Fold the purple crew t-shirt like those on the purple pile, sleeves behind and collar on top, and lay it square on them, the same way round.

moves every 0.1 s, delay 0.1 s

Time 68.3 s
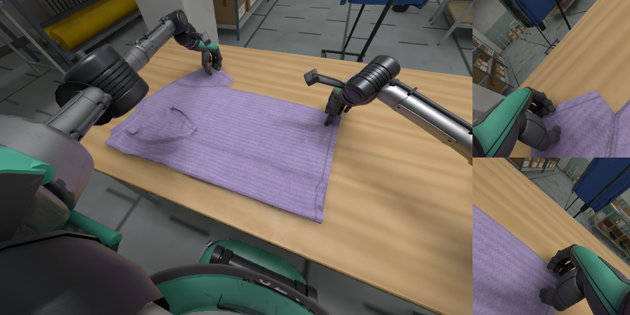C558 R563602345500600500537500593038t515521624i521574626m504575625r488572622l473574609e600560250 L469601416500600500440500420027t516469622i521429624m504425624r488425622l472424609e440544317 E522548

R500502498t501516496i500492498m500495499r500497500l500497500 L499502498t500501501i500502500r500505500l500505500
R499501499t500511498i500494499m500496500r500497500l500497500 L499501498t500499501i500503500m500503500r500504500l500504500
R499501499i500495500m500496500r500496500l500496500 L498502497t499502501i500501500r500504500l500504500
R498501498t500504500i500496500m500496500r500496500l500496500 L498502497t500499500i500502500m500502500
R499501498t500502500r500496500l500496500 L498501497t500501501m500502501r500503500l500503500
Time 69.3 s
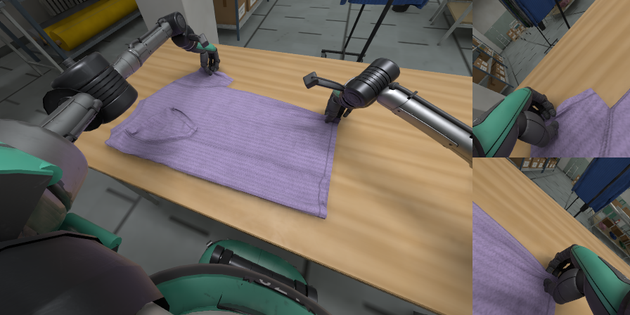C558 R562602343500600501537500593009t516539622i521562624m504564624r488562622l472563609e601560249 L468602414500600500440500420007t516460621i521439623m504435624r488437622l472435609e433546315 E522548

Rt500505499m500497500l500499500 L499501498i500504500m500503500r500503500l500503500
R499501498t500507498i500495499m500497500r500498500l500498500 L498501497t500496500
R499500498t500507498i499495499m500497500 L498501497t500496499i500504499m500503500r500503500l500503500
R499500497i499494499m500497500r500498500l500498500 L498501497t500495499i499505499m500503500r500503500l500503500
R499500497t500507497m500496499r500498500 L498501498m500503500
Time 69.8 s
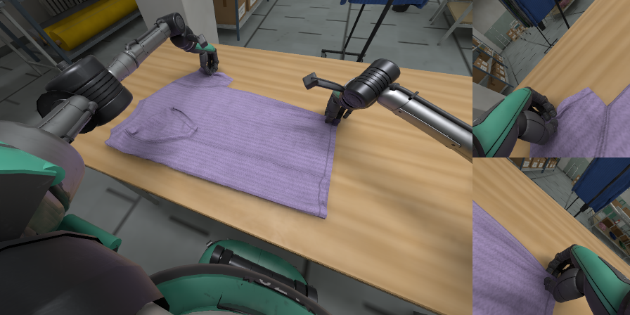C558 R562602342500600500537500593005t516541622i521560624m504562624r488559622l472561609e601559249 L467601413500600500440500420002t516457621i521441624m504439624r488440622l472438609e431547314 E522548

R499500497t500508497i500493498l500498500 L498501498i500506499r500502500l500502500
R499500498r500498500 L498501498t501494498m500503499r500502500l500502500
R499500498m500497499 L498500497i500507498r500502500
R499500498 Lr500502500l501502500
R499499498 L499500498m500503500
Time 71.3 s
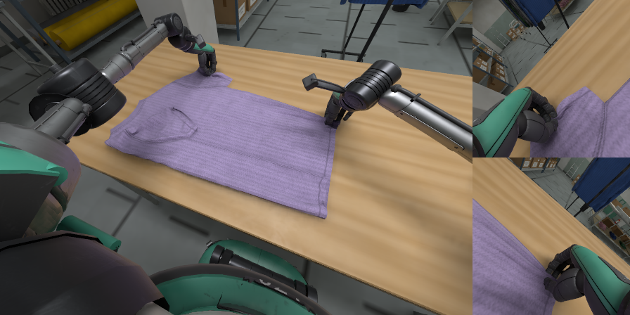C558 R561602341500600500537500593004t516541622i521559625m504560625r488556622l472558609e602559248 L466601412500600500440500420000t516457622i521442625m504443624r488446622l473444609e427547313 E522548

R499495499t500510496i499492498m500496499l500499500 L500492499
R499493498t500510496r500499500 L500489498t501490496m500503499e493493499
R499492497 L499486497500499500500e491492499
R499492496t500511496i500491497m500495498r500499500l500499500 L498484496500498500500
R498492496r500499500 L498483495500498500500m500503499
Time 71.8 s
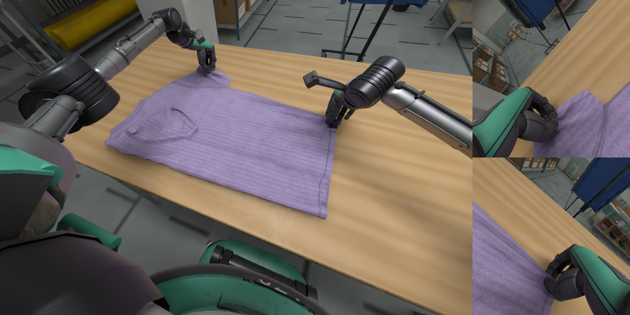C558 R561599340500600500537500593003t516541623i521559625m504559625r488555622l472557609e602558247 L466597411500600500440500420000t516457622i521442625m504444625r488447622l473445609e425545313 E522548

R499493497 L497483494500498500500l500501500
R499495498 L498486494500498500500
L499491497m501503499r500501500
R500499499
L500500500i499510497
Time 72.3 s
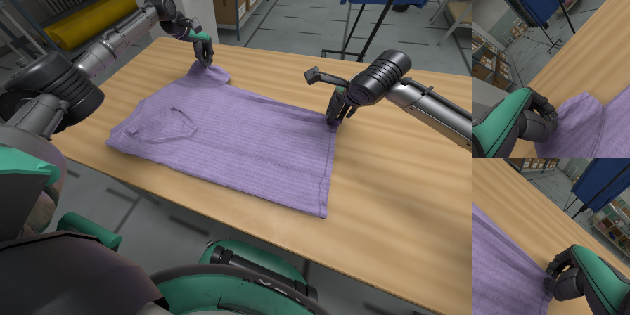C558 R560597339500600500537500593003t517541623i521559625m504559625r488554622l472556609e603558247 L465590409500600500443500418000t516457622i521442625m504444625r488448622l473446609e420543311 E522548

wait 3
Lt501489496m500503498
hold
hold
Ll500501500
R499499499 L499495496501499500500
R499498498501500500500 L496486490501498499500
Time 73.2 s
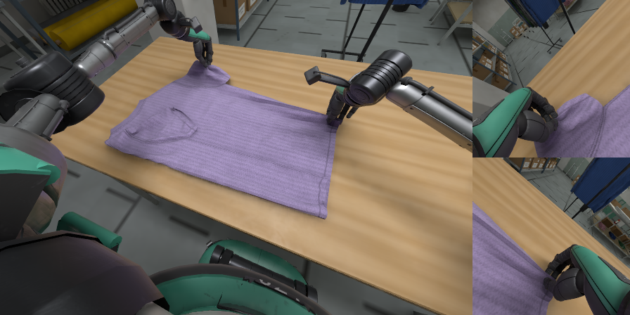C558 R560597339500600500537500593003t517541623i521559625m504559625r488554622l472556609e603558247 L465590409500600500443500418000t516457622i520442626m504445624r488448622l473447609e420543311 E522548

R499496497502500499500 L493479483501497499500
R499495496502500499500 L492477480501496499500
R498496496502500499500 L493480479501496499500
R498497496502500499500 L493483479501496499500
R499498496503500499500 L492486478501496499500
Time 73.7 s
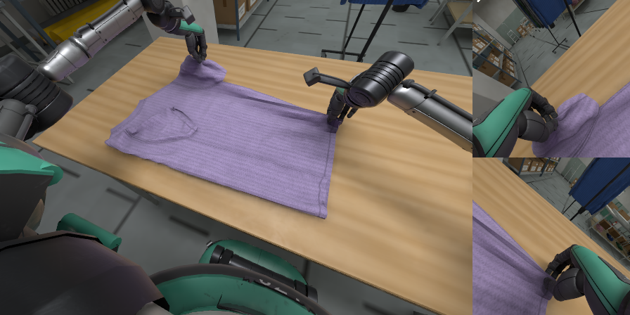C558 R560595337501600503537496593003t517541623i521559625m504559625r488554622l472556609e604558246 L462580400501600502448503414000t516457622i520442626m504444624r488448622l473447609e408541306 E522548

R499497495503500499500 L491488476501496499500
R498497495503500499500 L491489475501495499500
R498497495503500498500 L490490474501495499500
R498498494503500498500 L490491474501495499500
R498499494504500499500 L490493473501495499500
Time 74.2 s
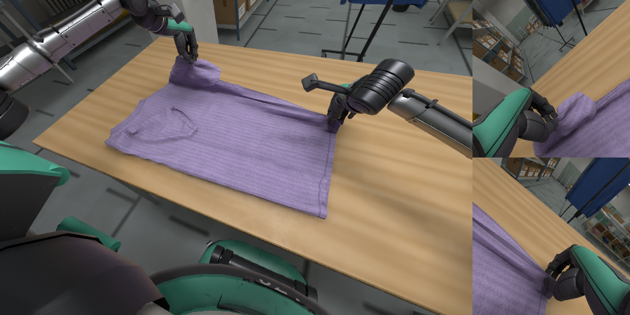C558 R559594335504600509537491592003t517541623i521559625m504559625r488554622l472556609e605558244 L457575388502600505456506411000t516457622i520442626m504444624r488448622l473447609e396538297 E522548

R497499494504500499500 L490494473502495499500
R497499494504500499500 L490495473502496499500
R498499494503500498500 L490498473501496499500
R498500494503500498500 L490500472501495499500
R498501494503500498500 L490504472501495499500
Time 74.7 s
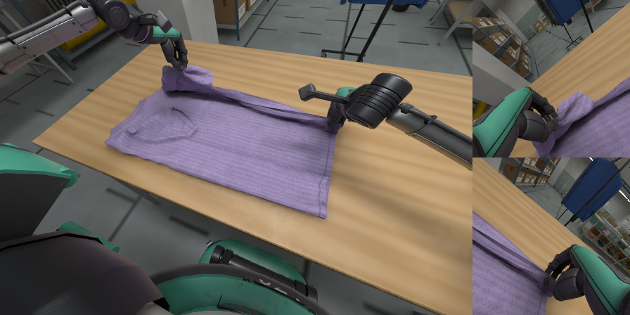C558 R558593333506599515537484592003t517541623i521559625m504559625r488554622l472556609e606559242 L452573375503600509464509407000t515456622i520442626m504444624r488448622l473447609e386533285 E522548

R497501494504500499500 L489506472501495499500
R497501494504500499500 L489509472501495499500
R498501494503500499500 L489510472501495500500
R498502494503500498500 L490511473501496500500m500504499
R498502495503500498500 L490512474501496500500
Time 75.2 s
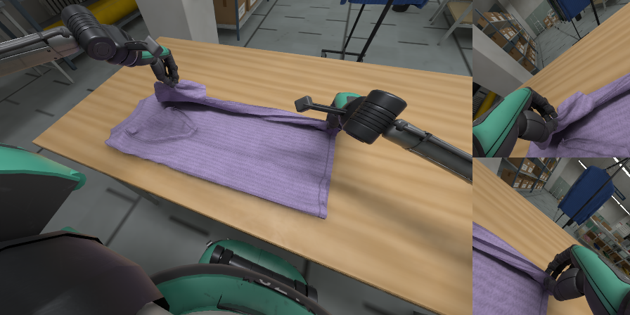C558 R557594330508597521537478590003t517541623i521559625m504559625r488554622l472556609e607561239 L446577361503599512472512405000t515456622i520442626m504444624r488448622l473447609e379526271 E522548

R498503495503500499500 L490513475502495499500e494490476
R498502495504500499500 L491514476502495499500r500501500e495493478
R498503495504500499500 L492516477502496499500
R498504495503500498500 L492518477501496500500
R498505495503500498500 L492519479501496500500
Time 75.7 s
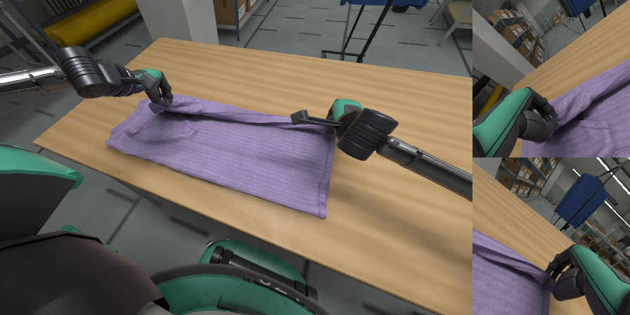C558 R556596328510596527536471589003t517541623i521559625m504559625r488554622l472556609e608562237 L442585349504599516480516403000t515456622i520443626m504445625r488449622l473447609e376521259 E522548

R499504496503500499500 L493518482501496500500
R499503497502500499500 L494516485500497500500
R499503497502500499500 L496513488500498500500
R499502498 L497511491500498500500
R499503498 L497509494i500510496
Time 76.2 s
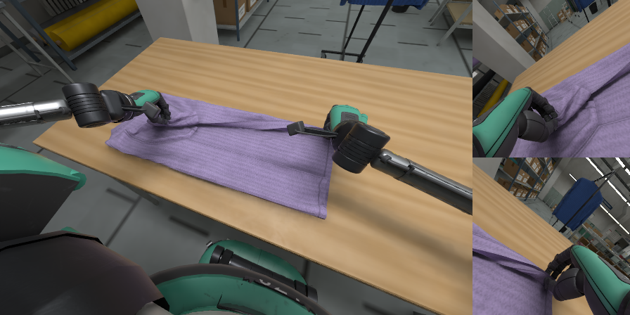C558 R555598326513594531535467587003t517541623i521559625m504559625r488554622l472556609e608564235 L439593341503599517485517403000t515456622i520443626m504445625r488449622l473447609e375519254 E522548

R499502499501500500500 L498507496
hold
L500501499
hold
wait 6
R500500499 L499501499498502500500
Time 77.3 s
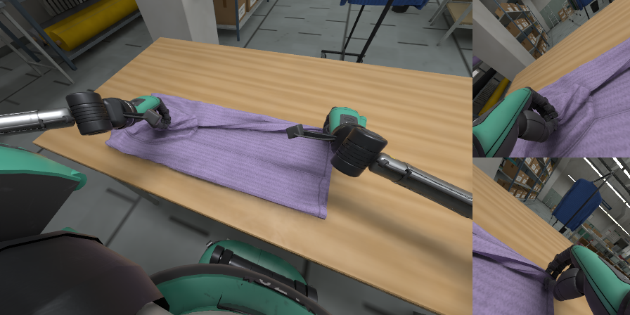C558 R555598326513594532535466587003t517541623i521559625m504559625r488554622l472556609e608564235 L438595339502599517487517402000t515456622i521443626m504445625r488449622l473447609e375519253 E522548

R500501498 L499503499496504501500
R499502497t500506498i499494498m500497499r500501500l500502500 L499503499495504501500t501494498i499507498m500501499r500498500l500498500
R499502496t499498500i500499499m500500499r500505500l500505500e502498500 L499502498495505501500t500503501i500502499m500498500r500494500l500494500
R498500496499500500500t498488501i500505500m500505500r500511500l500508500 L499501497496505501500t500511502i500496500m500493501r500489500l500491500
R498499496498500500500t498491501i500502500m500502500r500506500 L498500497496505501500t500509502i500498500m500496501r500493500
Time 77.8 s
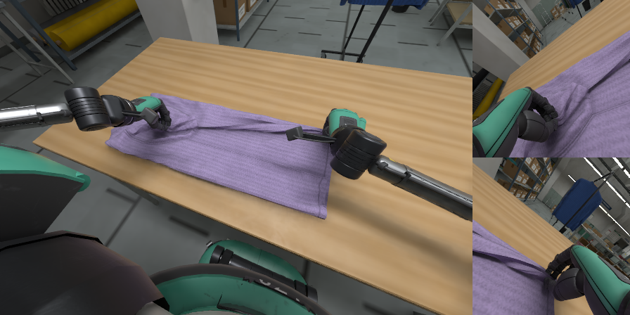C558 R555599325513594532535466587004t516541623i521559625m504559625r488556622l472558609e608564234 L438596338502599511481511403000t515457623i521443626m504445625r488447622l473445609e375518254 E522548

R498499495497500501500t499487502i500508501m500507501r500508500l500508500 L498499498495505501500t500513501i500492500m500492500r500491500l500492500
R498499495t500495501i500503500m500503500r500503500l501504500 L499498498495505501500t500504500i500498500m500498500r500498500l500497500
R499498495497500502500t500492500i500508500m500508500r500508500l501508500 L499498497495505501500t500507500i500494500m500494500r500493500l500493500
R498497495496500502500t500499500i500501500m500501500r500502500l500502500 L499497497495505502500t500501500i500498500m500498500r500498500l500497500
R498495495494500502500t500495500i500506500m500506500r500506500l500506500 L499496498495505502500t500507500i500493500m500493500r500493500l500492500
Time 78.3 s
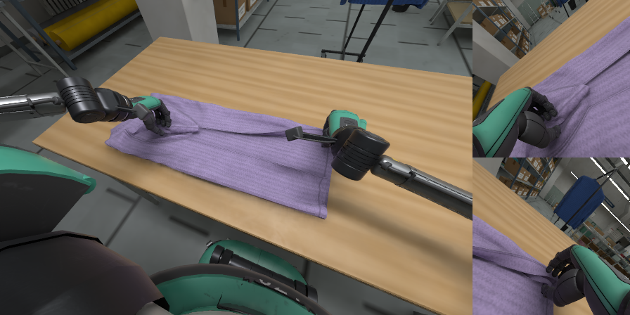C558 R554598322511595528536470588025t515527625i521566625m504566625r488567622l473568609e608563235 L437596337501600503472503404018t515470624i521437625m504437625r488437622l472435609e376515254 E522548

R497494495493500502500t500498500i500502500m500502500r500502500l500502500 L499495498496505502500t500502500i500498500m500498500r500498500l500498500
R498492495492500503500t500493500i500507500m500507500r500507500l500508500 L499493499496504501500t500507500i500493500m500493500r500493500l500494500
R498489495492500504500t500498500i500501500m500501500r500501500l500502500 L500491499495504502500t500502500i500498500m500498500r500498500l500498500
R499486496490500504500t500494500i500506500m500506500r500506499l500506500 L501487501495503502500t500507500i500493500m500493500r500493500l500493500
R499483498489500505500t500498500i500501500m500502500r500501499l500501500 L501485502495501502500t500502500i500498500m500498500r500498500l500498500
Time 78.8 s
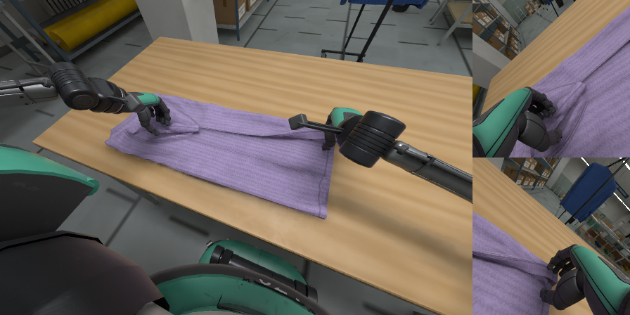C558 R552595319507598516537482591038t515520625i521573625m504573625r488574622l472576610e608562236 L436593336498600494464494407032t515477624i521429625m504429625r488429622l472427609e376514255 E522548

R500481500488500505500t500494500i500506500m500506500r500506500l500506500 L502482505496500501500t500507500i500493500m500494500r500493500l500493500
R500481501487500505500e498487514 L502481507496500502500t500502500i500498500m500499500r500499500l500498500
R501481503488500505500 L503481508495500502500t500506500i500495500m500495500r500495500l500495500
R502482504490500504500 L504482509495500502500
R501489503494499503500 L503488506
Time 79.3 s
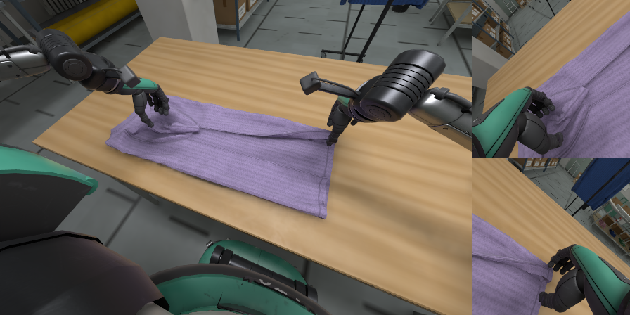C558 R552586318498600496538505593049t514515625i521579625m504579625r487579622l472582610e607556243 L437584338494599486463485408043t515482624i521423625m504424625r488423622l472421609e376516258 E522548

hold
R500499500
hold
R497500501 L501501500
R482503510499500500500 L511504503
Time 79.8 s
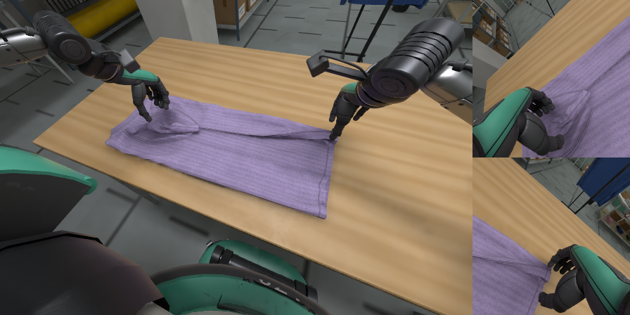C558 R552583319496599490537511592050t514514624i521579625m504579625r487580622l472582610e606555245 L438581339494598484463483409049t515486624i521421625m504421625r488420622l472419609e377517261 E522548

R466506519498500501500 L523507505499500500500
R458508523498500501500 L528509506
R460508521498501500500 L526509505499500500500
R465508517498501501500 L522508503499500501500
R470507514498500501500 L520508501
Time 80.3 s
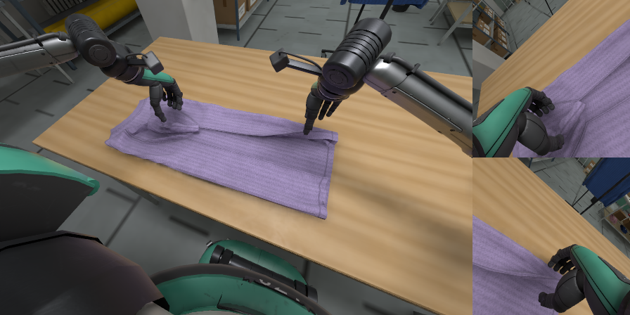C558 R537586327495599487537514592050t514514624i521579625m504579625r487580622l472582610e595557256 L448585341493598483463481409049t515486624i521421625m504421625r488420622l472419609e379524270 E522548

R476508511e481498514 L516508500499500500500
R482508509499500501500 L512508499499500500500
R488509505498500501500 L508509498499500501500
R491510502498500501500 L505510497499500501500
R493511500498500501500 L503511496498500501500
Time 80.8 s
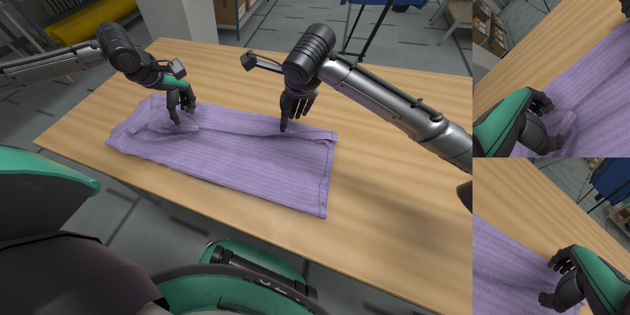C558 R526591332494598483537518591050t514514624i521579625m504579625r487580622l472582610e585557264 L455589341492598481464479409049t515486624i521421625m504421625r488420622l472419609e381530277 E522548

R494510499 L502510496
R495509498499500501500 L502508495498500500500
R496507497 L500506494
R497505494 L498503493499500501500
R497503492 L496501491499500501500
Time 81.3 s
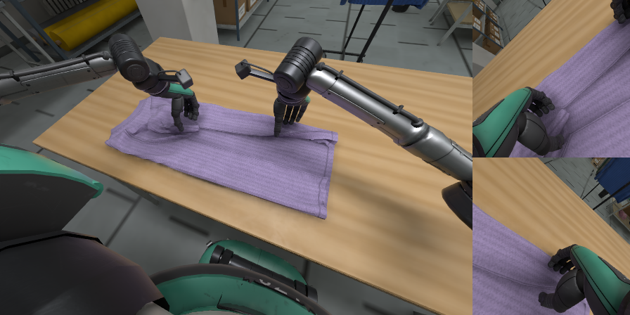C558 R523596332492598481536521591050t514514624i521579625m504579625r487580622l472582610e582559264 L456594339492597478464476410049t515486624i521421625m504421625r488420622l472419609e382531278 E522548

R498502489 L494500489
R498501486 L492500486499500500500
R498501484 L492499484499500500500
R498501484 L491499484498500500500
R499501486 L490499485498500501500
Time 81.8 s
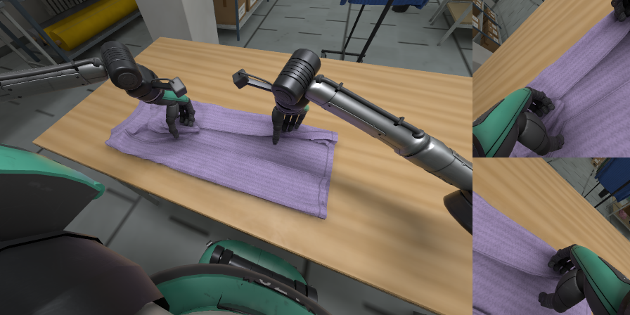C558 R521597326492598481536520591050t514514624i521579625m504579625r487580622l472582610e584561262 L453594333491597476464474410049t515486624i521421625m504421625r488420622l472419609e380527273 E522548

R501500487 L490499486
R507500488 L488499489499500501500
R512500488 L485499491498500500500e496491484
R518500487 L481499493498500500500
R522500486e521498485 L478499495498500501500
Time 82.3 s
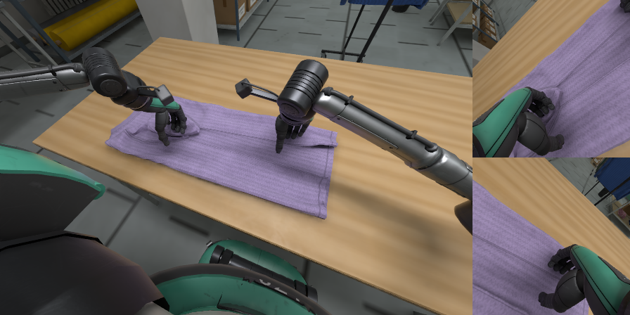C558 R524597319492598481536520591050t514514624i521579625m504579625r487580622l472582610e588563258 L447594327490596474464472411049t515486624i521421625m504421625r488420622l472419609e378520266 E522548

R525499486 L477499496
R525500486 L477499496498500501500
R524500486 L478499495
R522500486 L480499495498500501500
R522500487 L482499495
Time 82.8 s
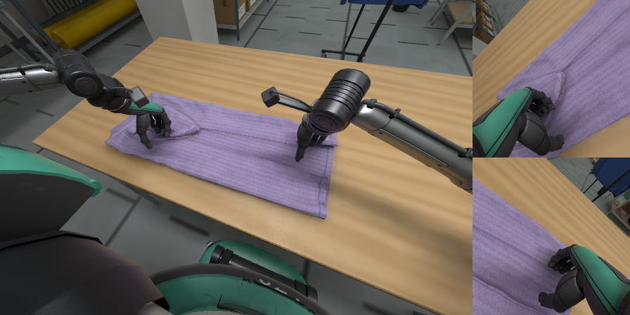C558 R535597312492598481536520591050t514514624i521579625m504579625r487580622l472582610e599562249 L436593324488595471465469412049t515486624i521421625m504421625r488420622l472419609e377514257 E522548

R521500488 L482499494498500501500
R519500488 L484499494
R515499488 L486499493498500500500
R511499487 L487499491498500501500
R507499485 L487499490498500501500
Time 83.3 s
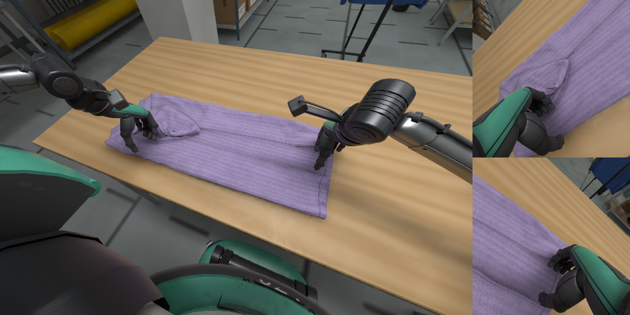C558 R545597306492598481536520591050t514514624i521579625m504579625r487580622l472582610e606562240 L427593321488594469465466413049t515486624i521421625m504421625r488420622l472419609e377510251 E522548

R505499483 L489499489498500501500
R503499482e508495489 L490498489
R502498485 L491497491499500501500
R501497490 L492496494
R500496495 L493495498
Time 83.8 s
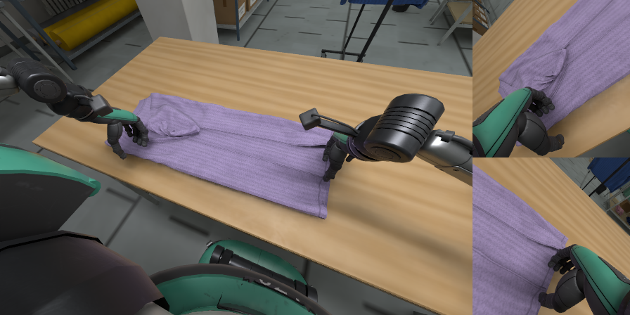C558 R548597298492598481536520591050t514514624i521579625m504579625r487580622l472582610e611560234 L422592316486593466465463414049t515486624i521421625m504421625r488420622l472419609e378506245 E522548

R500493498 L495494501
R500489500501500499500 L495490503501500499500
R499485501502500499500 L495487503502500499500
R499481501503500499500 L495484504503500498500
R499478502503500499500 L496482505504500498500
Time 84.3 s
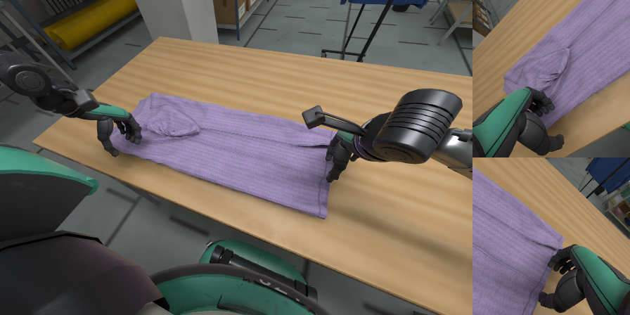C558 R548592297493598482537519591050t514514624i521579625m504579625r487580622l472582610e611559234 L419588316487594467465465413049t515486624i521421625m504421625r488420622l472419609e378505241 E522548

R499476504503500499500 L497480508505500498500
R499476505503500499500 L499480509505500498500
R499484503 L499486506
hold
R500499500
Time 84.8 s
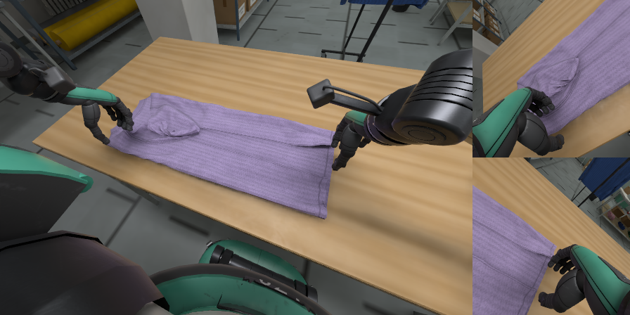C558 R548582298494599487537514592050t514514624i521579625m504579625r487580622l472582610e610556238 L417579320490596474464472411049t515486624i521421625m504421625r488420622l472419609e379505236 E522548

hold
R500500502 L502500503
R502501512 L512501516501500500500
R504502522499500500500 L522502531e493515539
R506504528 L527504538501500500500e494520548
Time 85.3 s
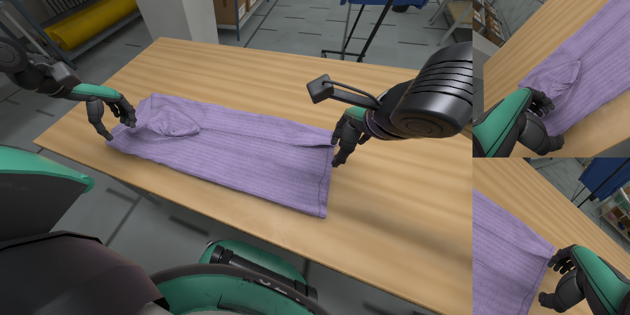C558 R548582302494599487537514592050t514514624i521579625m504579625r487580622l472582610e610556239 L420579324490596475464473411049t515486624i521421625m504421625r488420622l472419609e378506240 E522548

R506506527 L526505537502500499500e497523545
R505506524500500500500 L523506532
R504505520500500500500 L520505528
R503506516499500501500 L517507523502500500500
R503507513 L514507519
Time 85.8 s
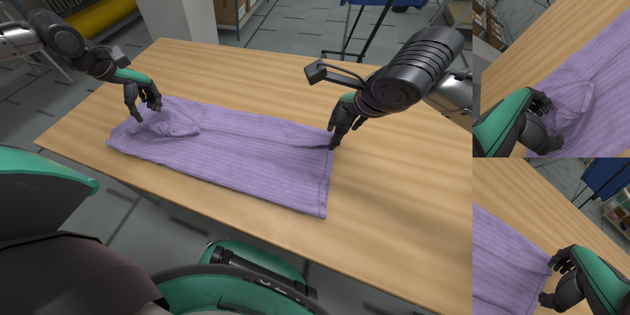C558 R550585314494599485537516592050t514514624i521579625m504579625r487580622l472582610e607556243 L432583341491597476464474410049t515486624i521421625m504421625r488420622l472419609e377517262 E522548

R502508510 L511508513
R501509506499500500500 L507508508
R500510502 L503510503
R500511500499500501500 L501513499
R500513499499500501500 L501516497
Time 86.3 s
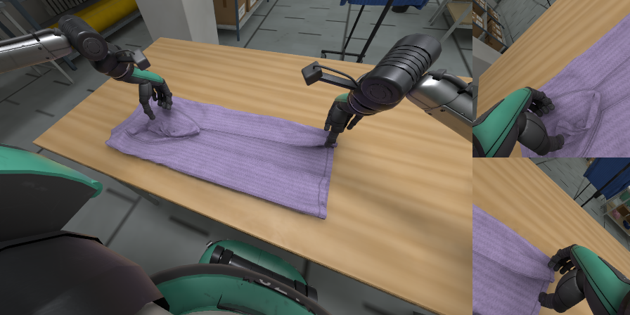C558 R551590317493598483537518591050t514514624i521579625m504579625r487580622l472582610e605557245 L436587346491597477464475410049t515486624i521421625m504421625r488420622l472419609e378523269 E522548

R500515499498500501500 L500517497
R499513498 L500515497
R498510497499500500500 L499510496
R498506495 L498505493
R498503494 L495501489
